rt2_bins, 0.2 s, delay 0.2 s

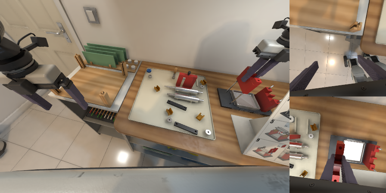R 491 -497 160, 1 -1 -100, -27 -96 1, 20. L 350 290 169, 0 0 -100, 0 -100 0, 128. Base. Camera 145 -1 490, 61 -1 -80, -2 -100 0

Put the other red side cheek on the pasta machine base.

0 127 128 123 128 128 128 255 128 128 128 128 128 128 0 128 128 128
